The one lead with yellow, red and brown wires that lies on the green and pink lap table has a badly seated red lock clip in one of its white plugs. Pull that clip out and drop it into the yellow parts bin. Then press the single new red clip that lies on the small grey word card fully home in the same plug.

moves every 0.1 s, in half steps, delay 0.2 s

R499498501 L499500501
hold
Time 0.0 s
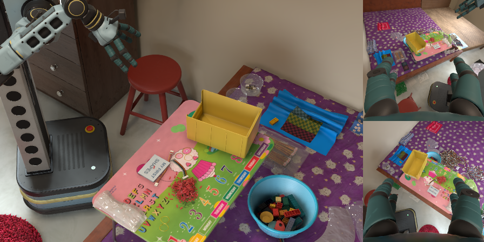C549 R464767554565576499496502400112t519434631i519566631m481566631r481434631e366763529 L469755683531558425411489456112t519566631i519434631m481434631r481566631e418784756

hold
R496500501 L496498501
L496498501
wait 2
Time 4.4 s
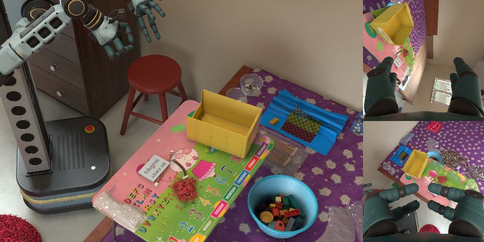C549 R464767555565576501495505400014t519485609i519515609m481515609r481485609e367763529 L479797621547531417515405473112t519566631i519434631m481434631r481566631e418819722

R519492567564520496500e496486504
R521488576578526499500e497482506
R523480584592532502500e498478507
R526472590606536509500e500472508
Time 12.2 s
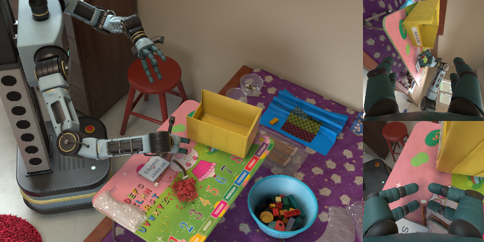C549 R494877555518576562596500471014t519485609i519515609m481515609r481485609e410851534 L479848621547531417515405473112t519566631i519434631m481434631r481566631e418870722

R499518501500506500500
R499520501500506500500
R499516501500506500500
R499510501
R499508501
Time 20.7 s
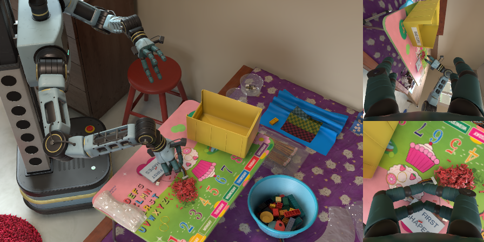C549 R498875527544590500485507401000t519494608i519507608m481507608r481493608e400848530 L479848621547531417515405473112t519566631i519434631m481434631r481566631e418870722

R491532487496570517500
R492532491498546510500
R493530495
R493520501e497502500
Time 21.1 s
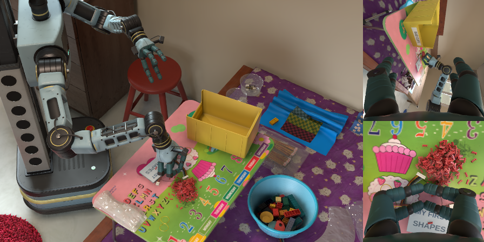C549 R496881524529594481444500417000t519494608i519507608m481507608r481493608e405841529 L479848621547531417515405473112t519566631i519434631m481434631r481566631e418870722

R490508507e493500498
R487500509
R484498512
R484498512
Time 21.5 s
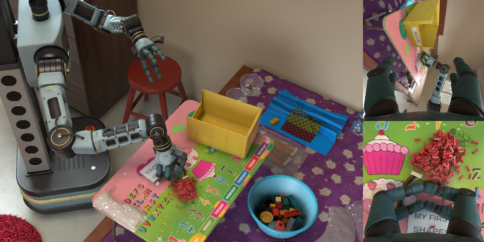C549 R495884525528594480442500419000t519494608i519507608m481507608r481493608e404842529 L479848621547531417515405473112t519566631i519434631m481434631r481566631e418870722

R482498513
R484498512
R484498512
R486498508
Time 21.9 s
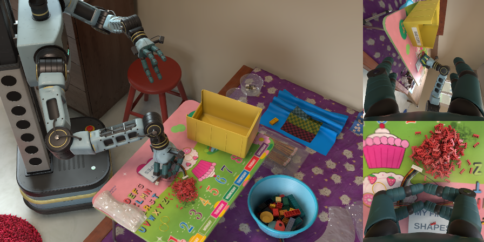C549 R492884527528594480442500419000t519494608i519507608m481507608r481493608e402844529 L479848621547531417515405473112t519566631i519434631m481434631r481566631e418870722

R487498507
hold
hold
hold
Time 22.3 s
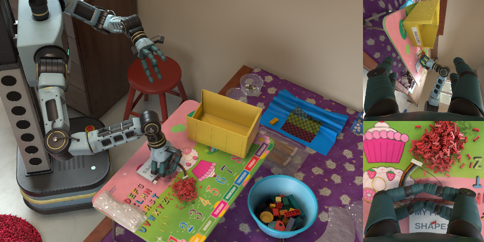C549 R491884528528594480442500419000t519494608i519507608m481507608r481493608e401846529 L479848621547531417515405473112t519566631i519434631m481434631r481566631e418870722

hold
hold
R496498504
R491498505t500498500i500501500m500502500r500498500
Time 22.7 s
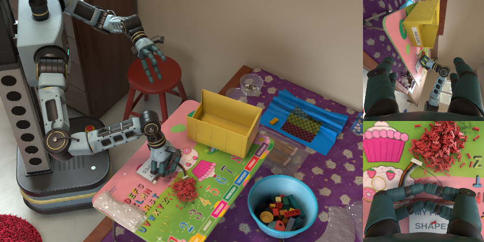C549 R491884528528594480442500419000t519494608i519507608m481507608r481493608e401846529 L479848621547531417515405473112t519566631i519434631m481434631r481566631e418870722

R488498508t500494501i500506501m500506501r500494501
R488498508t500492501i500508501m500507501r500492501
R491498505m500507501
R497496503t500496500m500506501r500494501
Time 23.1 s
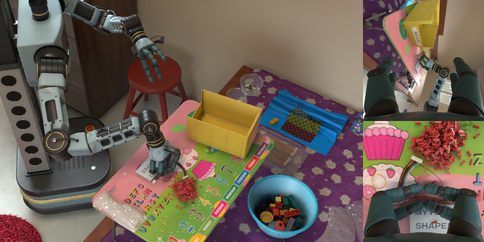C549 R489884529528594481442500419003t519490609i519510609m481510608r481491608e400847530 L479848621547531417515405473112t519566631i519434631m481434631r481566631e418870722

R503480500m500505501
R508462500499494499500r500497501
R512460516500466492500m500501500r500499500
R513472532502434485500m500499500r500501500
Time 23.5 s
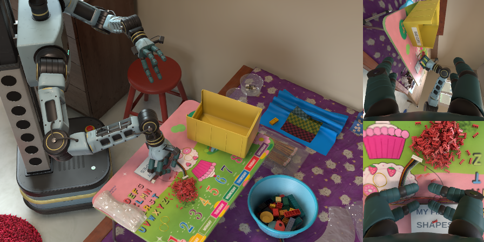C549 R490881529528594480443500418014t519485609i519515609m481517609r481484609e400846529 L479848621547531417515405473112t519566631i519434631m481434631r481566631e418870722

R514488544505410479500m500498500
R514494547505402476500e474536510
R515496552505402476500
R515496552505402476500
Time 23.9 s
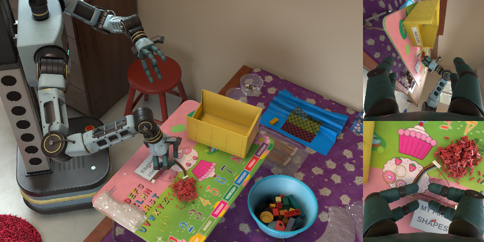C549 R493877536543590500486506401014t519485609i519515609m481516609r481485609e397852531 L479848621547531417515405473112t519566631i519434631m481434631r481566631e418870722

R516498553505400476500
R516498550505400476500
R516496550507404478500
R516496547507412478500
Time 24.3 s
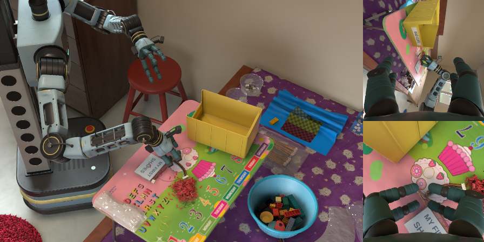C549 R496877544547585526539507408014t519485609i519515609m481515609r481485609e397853532 L479848621547531417515405473112t519566631i519434631m481434631r481566631e418870722

R513496540505426482500
R512496530505442485500
R505496517502464490500
hold
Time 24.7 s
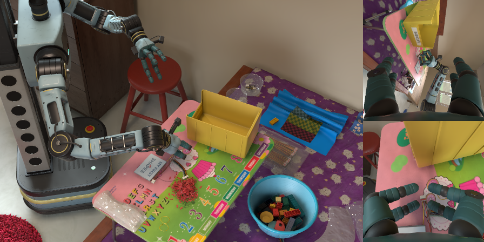C549 R499877553535578552582501443014t519485609i519515609m481515609r481485609e405851532 L479848621547531417515405473112t519566631i519434631m481434631r481566631e418870722

R497498503
R497498503
R497498503500500500500
R497500503
R497510503500498500500
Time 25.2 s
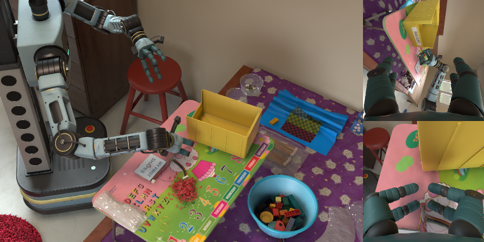C549 R499877554533577555586500449014t519485609i519515609m481515609r481485609e407850533 L479848621547531417515405473112t519566631i519434631m481434631r481566631e418870722

R497520503500496500500
R496524501
R496520501500496500500
R496514501
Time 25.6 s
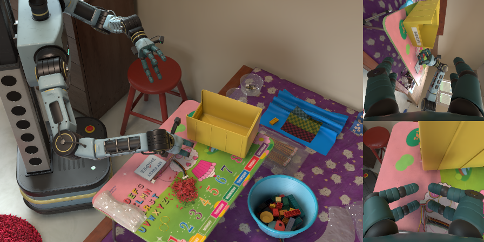C549 R499880555532577556587500451014t519485609i519515609m481515609r481485609e407851533 L479848621547531417515405473112t519566631i519434631m481434631r481566631e418870722

R497510503
R497508503
R497506503500498500500
hold
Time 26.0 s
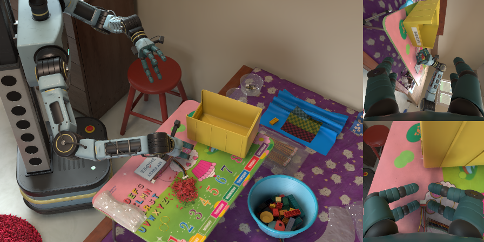C549 R499882555531577556588500452014t519485609i519515609m481515609r481485609e407852534 L479848621547531417515405473112t519566631i519434631m481434631r481566631e418870722

hold
hold
R496496501
R496494501
hold
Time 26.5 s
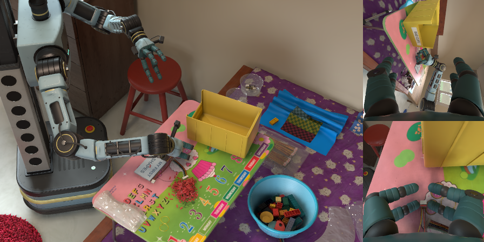C549 R499882555530577557588500453014t519485609i519515609m481515609r481485609e407853534 L479848621547531417515405473112t519566631i519434631m481434631r481566631e418870722

hold
R499496501
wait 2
Rt500505500i500495500m500495500r500505500
hold
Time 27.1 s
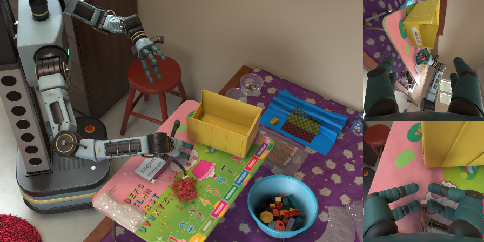C549 R499882555530577557588500453014t519485609i519515609m481515609r481485609e407852534 L479848621547531417515405473112t519566631i519434631m481434631r481566631e418870722

Rt500505500i500495500m500495500r500505500
Rt500505500i500495500m500495500r500505500
Rt500505500i500495500m500500499r500499500
Rt500505500i500495500r500499500
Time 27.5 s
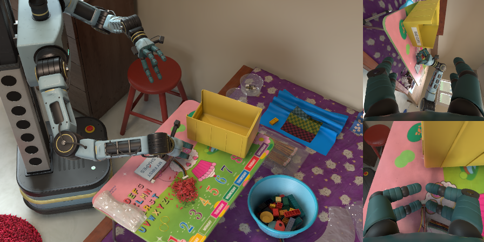C549 R499882555530577557588500453005t519490609i519511609m481511610r481489609e407852534 L479848621547531417515405473112t519566631i519434631m481434631r481566631e418870722

Rt500500499i500499499m500498499r500502499
Rt500501498i500497497m500494497r500506497
Rt500501499i500498498m500495499r500505498
Rt500502499i500496498m500495498r500506498
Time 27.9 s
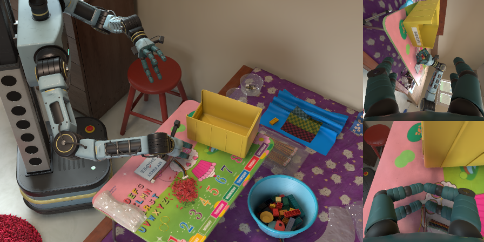C549 R499882555530577557588500453000t519493609i519507609m481510609r481490609e407852534 L479848621547531417515405473112t519566631i519434631m481434631r481566631e418870722

Ri500498499m500496498r500504498
Rt500501499i500499499m500496498
Ri500499499
hold
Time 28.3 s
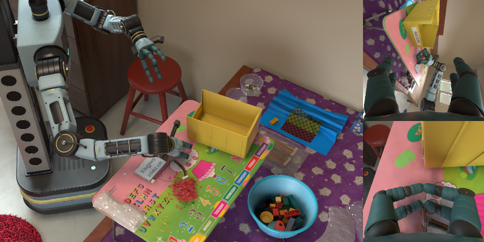C549 R498882555530577557588500453000t519494608i519506608m481509609r481491610e407852534 L479848621547531417515405473112t519566631i519434631m481434631r481566631e418870722

hold
hold
hold
R503494500500504500500
